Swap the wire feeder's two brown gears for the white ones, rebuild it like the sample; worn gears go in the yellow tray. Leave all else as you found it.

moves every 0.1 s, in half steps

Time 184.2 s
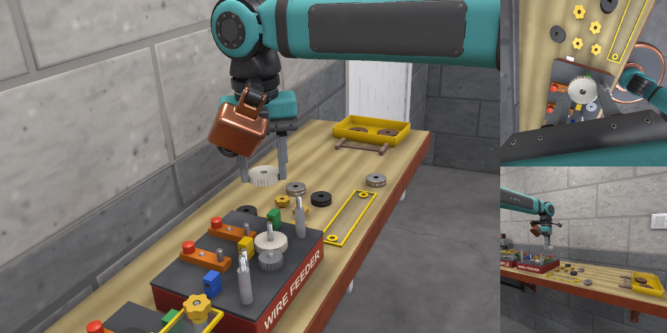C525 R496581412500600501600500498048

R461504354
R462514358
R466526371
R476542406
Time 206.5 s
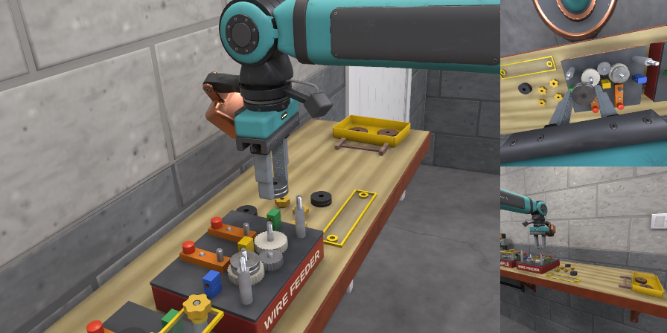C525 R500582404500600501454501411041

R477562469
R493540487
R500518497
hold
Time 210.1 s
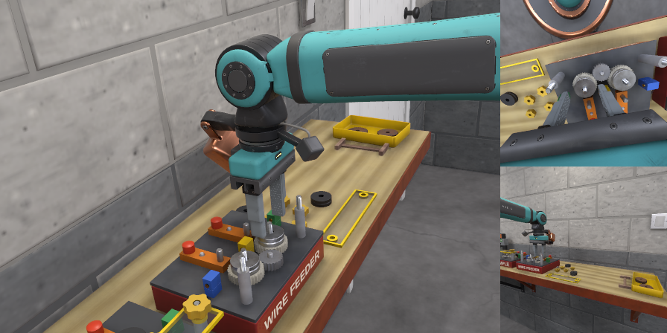C525 R498592404500600500448500415054

R479432584500570500500
R473456615500594500500
R466488634500614500500
R466512640500624500500
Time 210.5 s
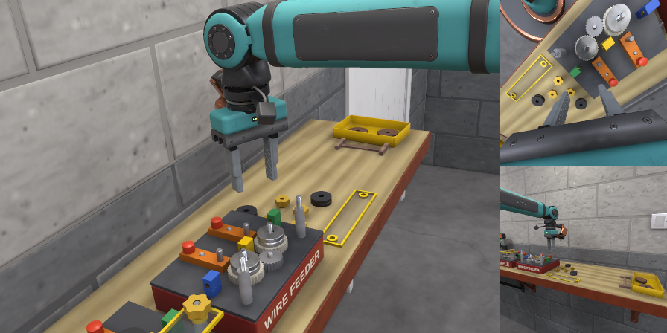C525 R493585423500600499410500455054

R469538635503628500500
R472560623503626500500
R479588598501618499500
R483604570500602500500
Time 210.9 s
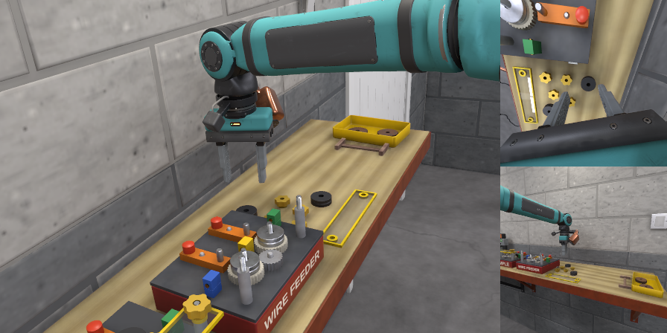C525 R488597444500600499404500527054

R491598538500576500500
R496576517503552500500
R501542504503528500500
hold
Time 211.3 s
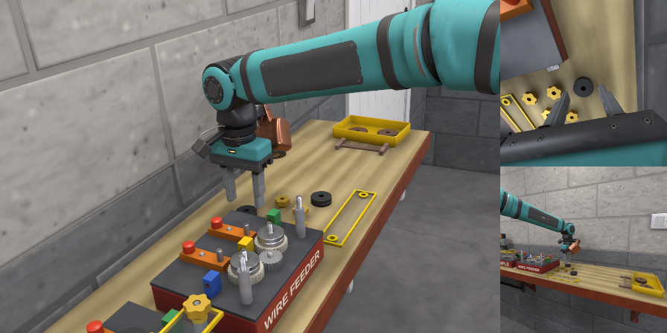C525 R487609447500600500417500555054

hold
hold
R500510497
R500524497
R500532497
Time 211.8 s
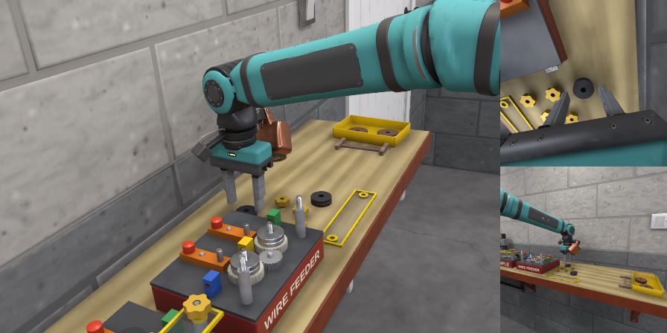C525 R487611447500600500417500555054

R501528499
R501516499
hold
hold
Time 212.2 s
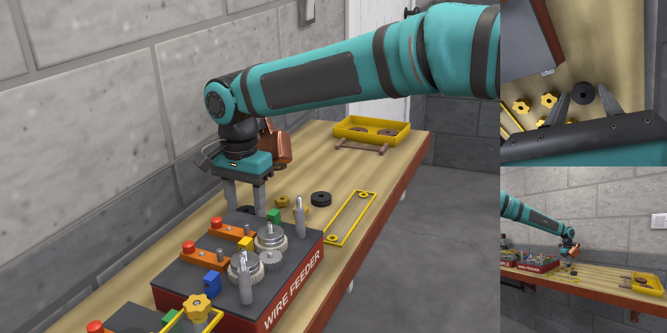C525 R487615447500600500417500555054

R501498499500500500460
R501498499500500500460
R501498499500500500460
R500498497500500500490
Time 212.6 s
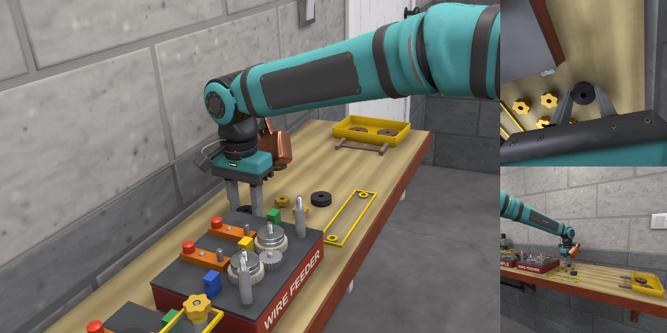C525 R487615447500600500417500555040

R500498497500500500490
R501498499500500500490
R501498499
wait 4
R501482499
R502460496500496500500
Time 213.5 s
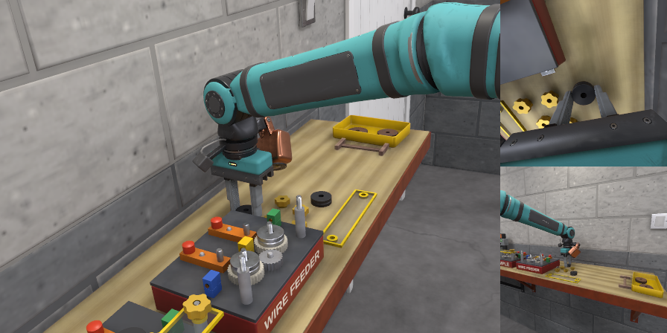C525 R487614447500600500417500555040

R500428489500484500500
R500404476500468500500
R495392453500446500500
R492396426500426500500
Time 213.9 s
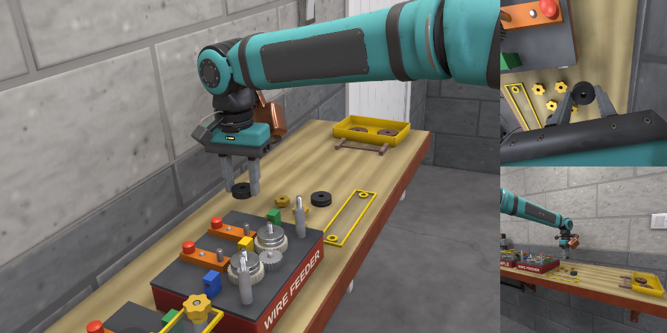C525 R486599442500600500407500536040

R487414400500406500500
R486434385500394500500
R485454375500384500500
R484468368499380501500
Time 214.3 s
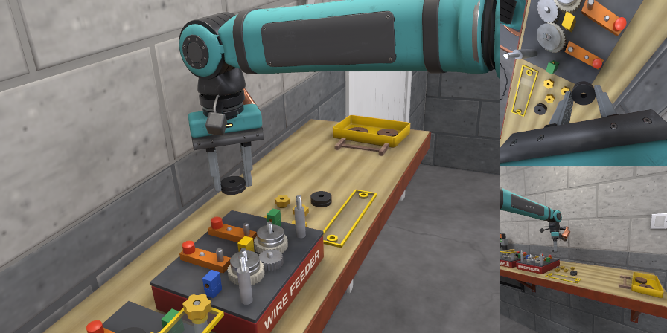C525 R484588423500600501404501473040

R484480365497382500500
R484492365497388500500
R484504371499402499500
R487516382499416501500
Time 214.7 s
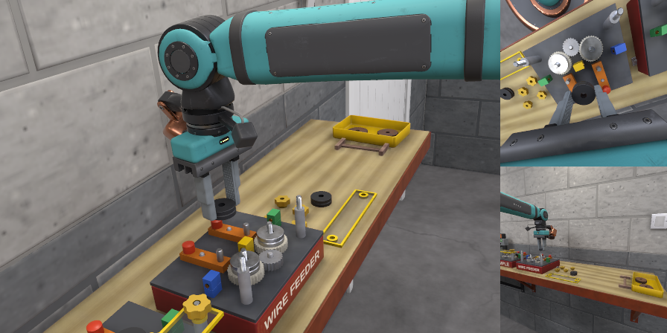C525 R481587400501600501440501420040

R491530416499440501500
R495536450499460501500
R498530480
hold
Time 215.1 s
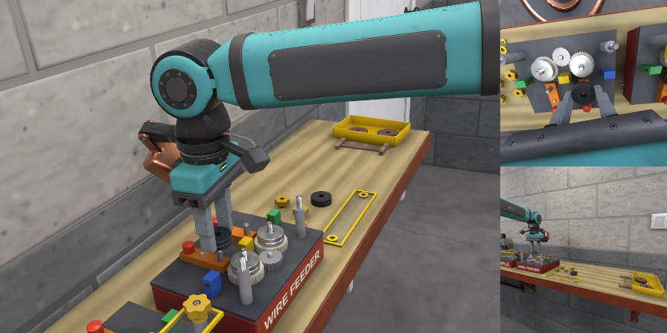C525 R479592391500600500460500408040

hold
hold
R501504499
R501510499
R501516499
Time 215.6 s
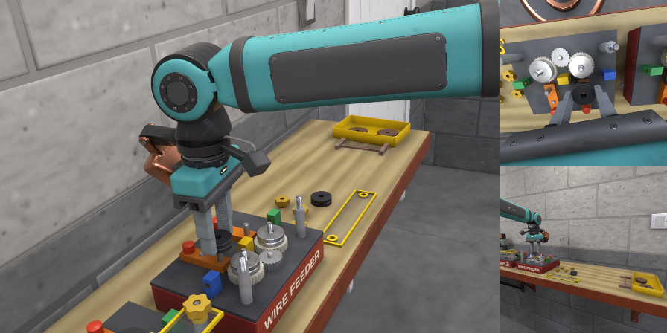C525 R479593391500600500460500408040

R501516499
hold
hold
hold
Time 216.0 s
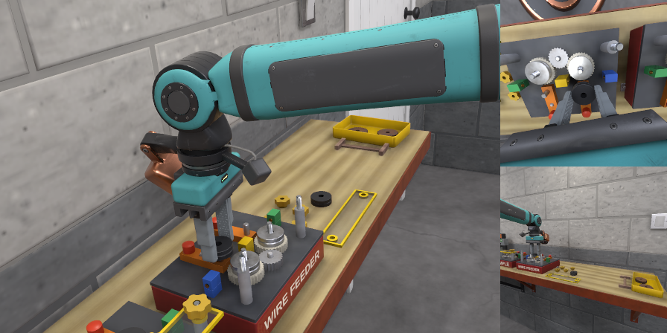C525 R479596391500600500460500408040

hold
R503506500
R503516500
R503520500
R500518500
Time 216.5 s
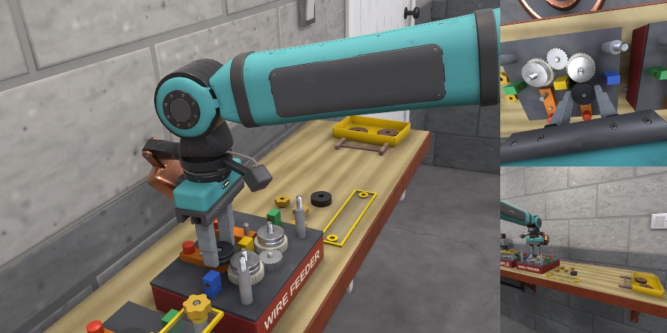C525 R479598391500600500460500408040

R500510500
hold
hold
R501500499500498500513
hold
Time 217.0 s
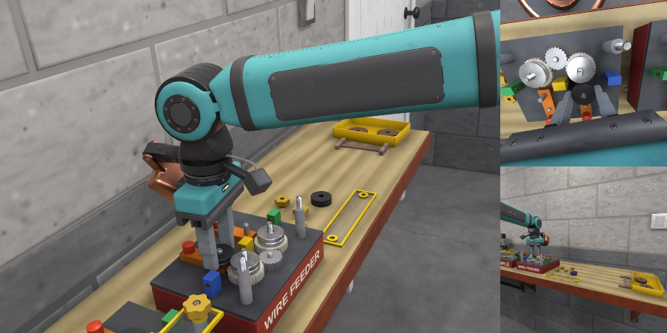C525 R479599391500600500460500408044

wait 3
R503498500
hold
hold
R501480499
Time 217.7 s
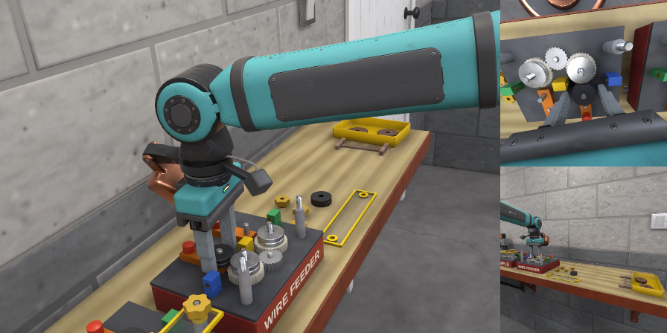C525 R479600391500600500461500408053

R506460503500502500500
R520442525
R540440553500504500500
R562452585500506500500
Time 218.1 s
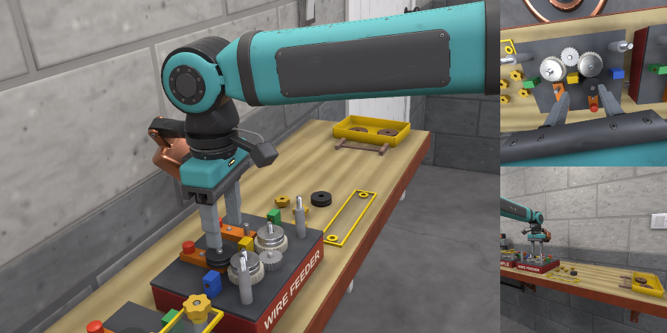C525 R483591397500600500459500409053

R575470605500508500500
R583486617500510500500
R584496621501512499500
R587500621501514499500
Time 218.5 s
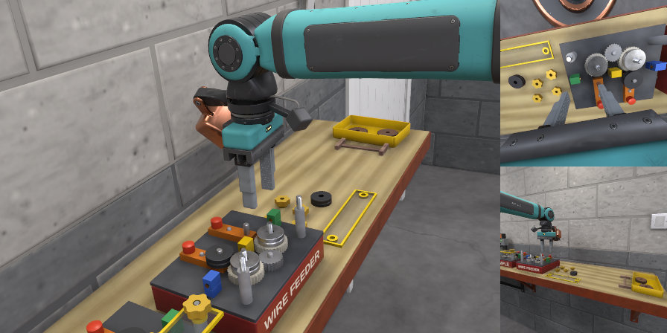C525 R497588416499600499454499411053

R585504622501516499500
R587508621501516499500
R585516622501514499500
R586530620501514499500
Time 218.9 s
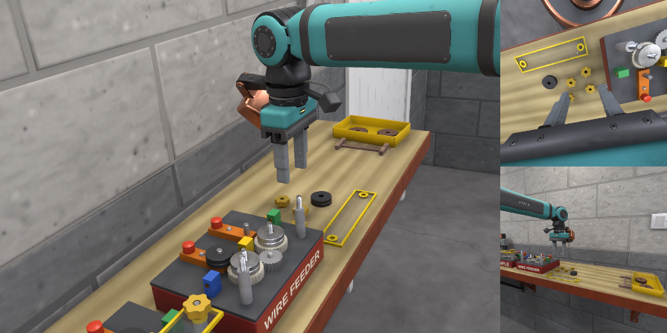C525 R511590437499600499446499416053

R580546614501512499500
R570570596501512499500
R556586576503510497500
R536586548
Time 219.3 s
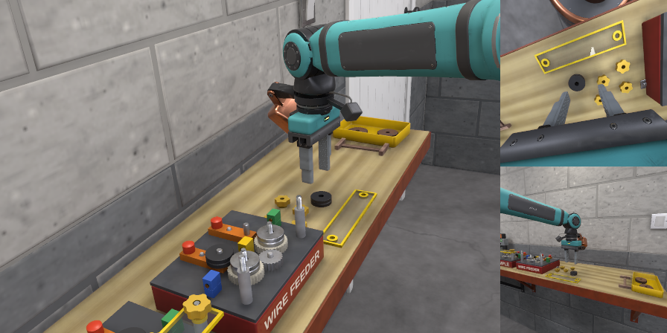C525 R522600452499600499441499420053

R520572525
R507542507
R503518500
hold
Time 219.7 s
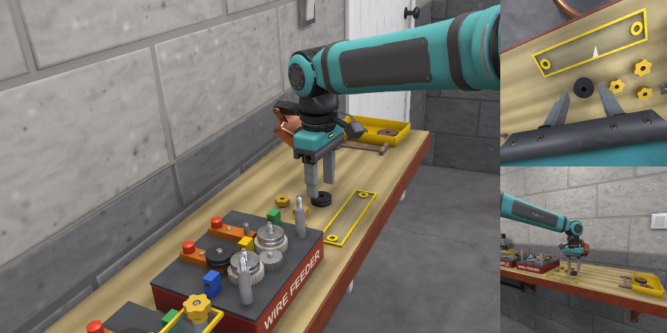C525 R524609456500600500440500420053

hold
hold
R501512499
R501524499
R501532499
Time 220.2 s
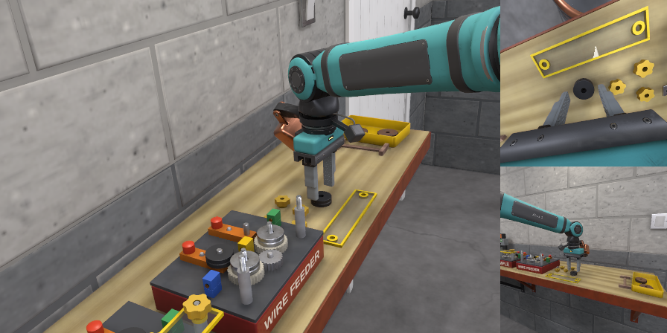C525 R524611456500600500440500420053

R500528500
R501518499
hold
hold
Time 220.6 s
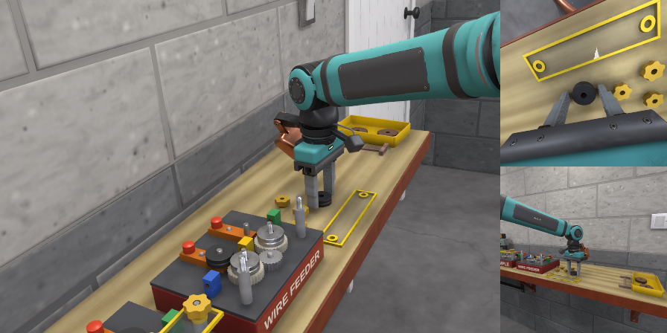C525 R524615456500600500440500420053

R500498497500502500460
R500498497500502500460
R500498497500500500460
R501498499
hold
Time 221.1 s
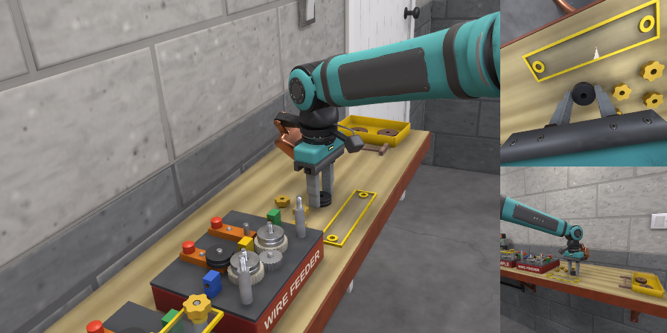C525 R524615456500600500439500420041

hold
R501480499
R499460496
R493426487
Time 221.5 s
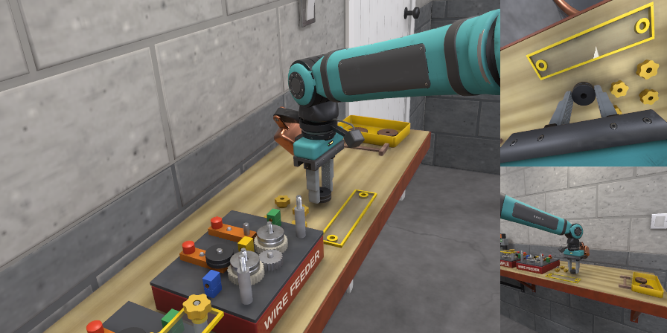C525 R524612455500600500439500420041

R484402474
R468390453
R453396432
R439416413
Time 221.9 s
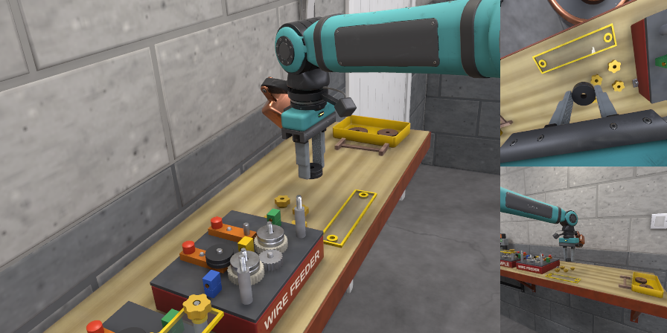C525 R518594447501600501439501420041

R431434401
R425454392
R421468388
R418482385
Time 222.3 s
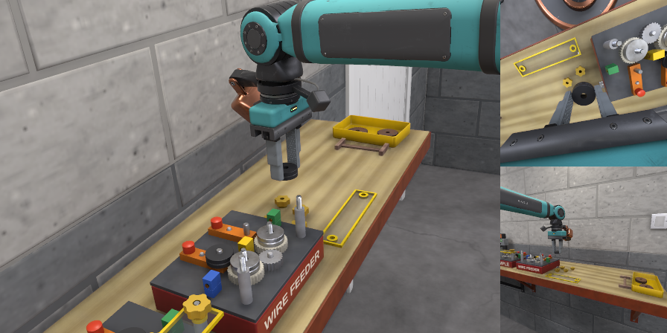C525 R505586429501600501439501420041

R418490385
R423504389
R432518399
R449532427
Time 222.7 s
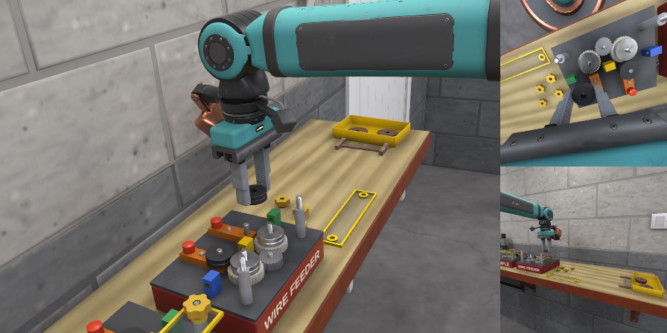C525 R492587411501600501440501420041

R471540456
R488530481
hold
hold
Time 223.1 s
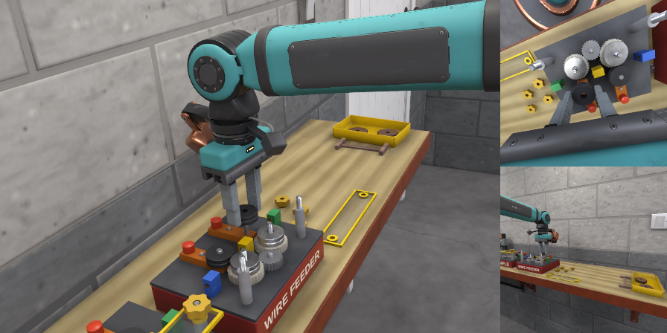C525 R489592407500600500439500420041

hold
R503506500
R503512500
R501516499
R501514499
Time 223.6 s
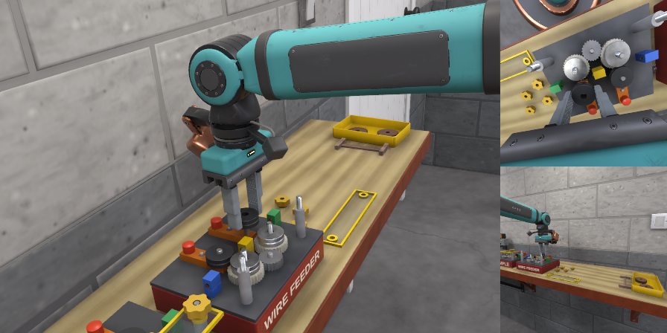C525 R489594407501600500439500420041

R501510499
hold
hold
hold
R501506499
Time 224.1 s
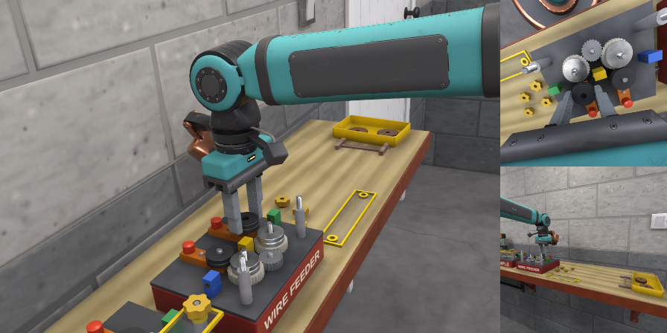C525 R489596407500600500439500420041

R501514499
R501520499
R500518500
hold
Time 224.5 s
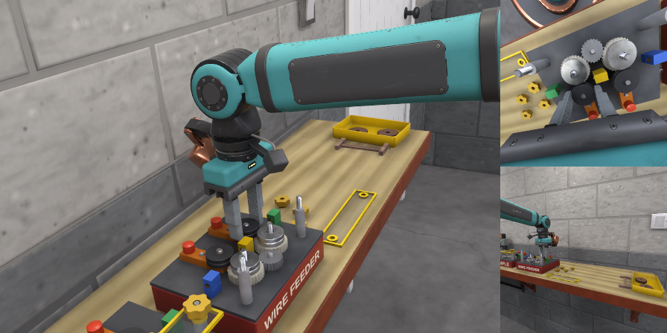C525 R489599407501600500439500420041

hold
hold
R503500500501500501513
hold
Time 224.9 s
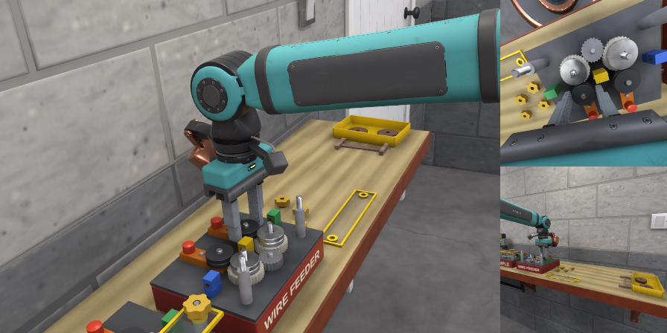C525 R489599407500600500439500420053

hold
hold
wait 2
R501482499
R504464502
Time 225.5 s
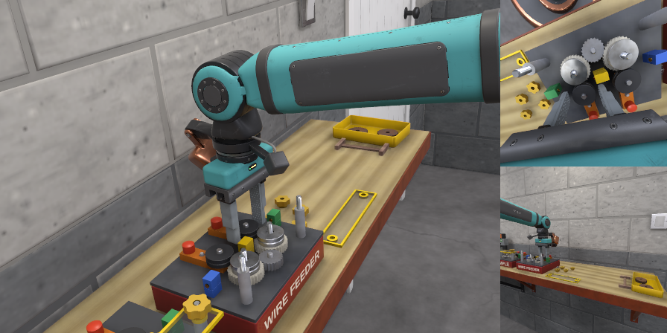C525 R489598407500600501439500420054

R513444518500494500500
R527438538500486500500
R547450568500474500500
R560470592500466500487
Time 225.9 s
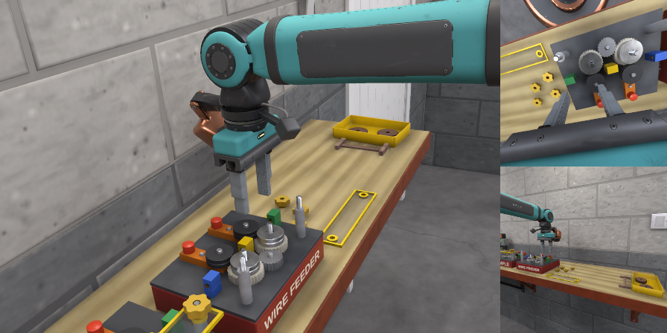C525 R494589415500600500447500415053

R572494608500456500500
R573512612500450500500
R572532608501446499500
R568550601501448499500
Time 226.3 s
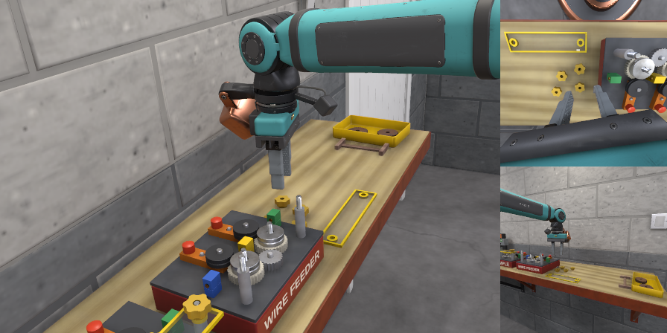C525 R506592434499600500474500403041

R556572582501452499500
R540588561501460499500
R523584534501470499500
R512566516501482499500
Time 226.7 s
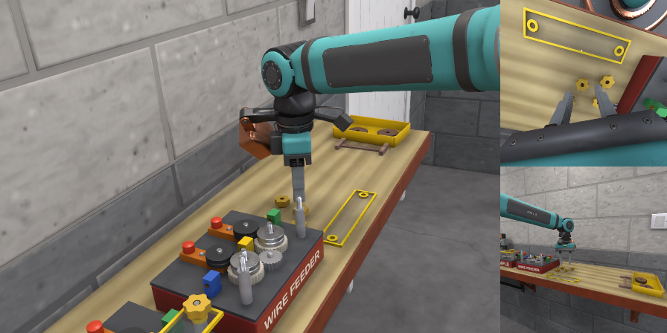C525 R512606444500600500497500400041

R506536503
hold
hold
hold
